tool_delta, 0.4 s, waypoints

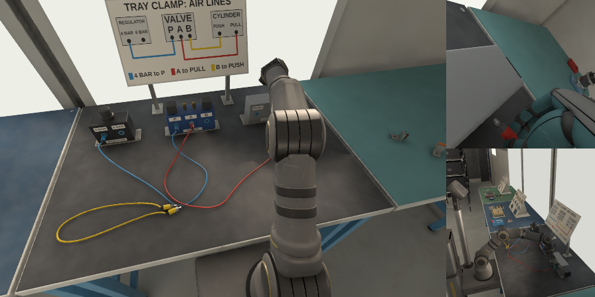R 247 497 595, 2 100 -5, 94 0 33, 7, tips 13 28 104, 18 49 105, 4 46 105. Base. Head -12 49. Camera 555, 0 75 66, 100 0 0

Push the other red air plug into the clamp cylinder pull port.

R517499500500500511493t500510497i500494498m500494497
